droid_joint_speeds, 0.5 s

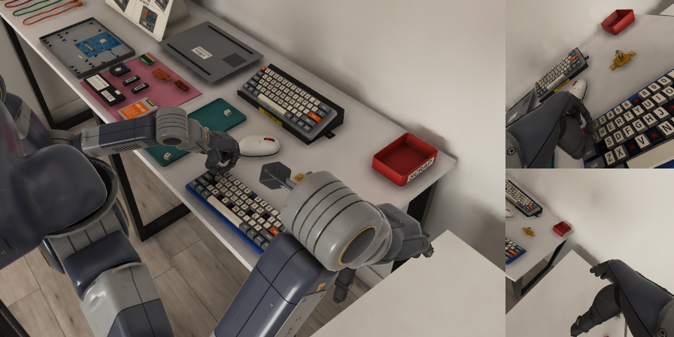R joints 96 76 -39 99 85 -105 -6, 334 -489 366, 0 0 -100, 100 0 0, 96, tips 15 -12 123, 21 106 124, 4 106 125, -13 107 122, -28 104 102. L joints 20 27 -63 94 -2 -79 46, 497 43 37, 0 0 -100, -100 -1 0, 0, tips 17 -39 106, 19 -50 108, 6 -44 68, -10 -41 60, -21 -40 55. Torso joints 622. Base. Camera -2 -676 920, 44 55 -71, 74 -67 -5

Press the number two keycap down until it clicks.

[-0.01, 0.00, 0.00, 0.00, 0.00, 0.00, 0.00, 0.00, 0.000, 0.000, 0.000, 0.000, 0.000, 0.000, 0.000, 0.000, 0.000, 0.000, 0.000, 0.000, 0.000, 0.000, 0.000, 0.01, -0.05, -0.02, -0.09, -0.04, 0.12, 0.01, 1.00, 0.000, 0.000, 0.000, 0.000, 0.000, 0.000, 0.000, 0.000, 0.000, 0.000, 0.000, 0.000, 0.000, 0.000, 0.000, 0.000, 0.000, 0.000, 0.000]
